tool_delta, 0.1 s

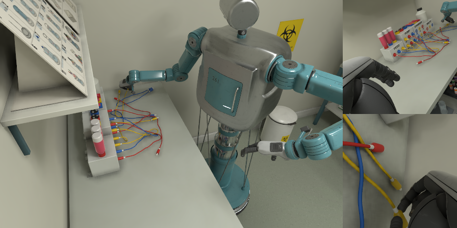R -296 949 1410, 17 85 50, -95 0 31, 2, tips 18 34 106, 19 58 108, 6 44 67. L 334 727 627, -9 92 37, 98 15 -15, 96, tips 15 12 123, 21 -106 124, 4 -106 125. Base. Camera 978, 0 64 77, 100 0 0

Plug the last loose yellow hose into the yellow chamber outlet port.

R506498491496501493498t501508496i502491495m500500498 L500500500 B500500500
